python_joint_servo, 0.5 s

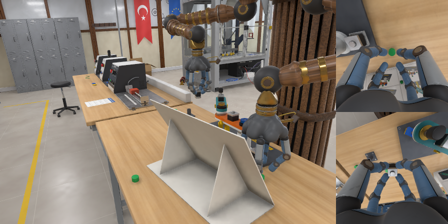R joints 44 86 -107 138 75 -82 59, 429 -113 190, 0 -1 -100, 80 60 0, 35, tips 0 -25 179, 28 0 180, 0 29 179, -26 1 180. L joints 90 78 -119 126 62 -75 -4, 435 436 61, 0 0 -100, -69 73 0, 43, tips 0 31 179, 32 0 179, 0 -31 179, -31 0 179. Torso joints 407. Base. Camera 889 993 491, -24 -91 -33, -96 27 -6
right.servo_j([0.768, 1.507, -1.864, 2.417, 1.303, -1.432, 1.029])
right.gripper.move(0.035)
right.move_thumb(0.000, -0.025, 0.179)
right.move_index(0.028, 0.000, 0.180)
right.move_middle(0.000, 0.029, 0.179)
right.move_ring(-0.026, 0.001, 0.180)
left.servo_j([1.570, 1.353, -2.070, 2.191, 1.088, -1.315, -0.074])
left.gripper.move(0.043)
left.move_thumb(0.000, 0.031, 0.179)
left.move_index(0.032, 0.000, 0.179)
left.move_middle(0.000, -0.031, 0.179)
left.move_ring(-0.031, 0.000, 0.179)
torso.move(0.407)
base.move(0.000, 0.000, 0.000)

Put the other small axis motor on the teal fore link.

right.servo_j([0.476, 1.502, -1.688, 2.339, 1.437, -1.531, 1.425])
right.gripper.move(0.021)
right.move_thumb(0.000, -0.020, 0.177)
right.move_index(0.019, 0.001, 0.176)
right.move_middle(0.001, 0.022, 0.176)
right.move_ring(-0.016, 0.000, 0.175)
left.servo_j([1.571, 1.356, -2.068, 2.196, 1.090, -1.316, -0.072])
left.gripper.move(0.044)
left.move_middle(0.000, -0.032, 0.179)
torso.move(0.405)
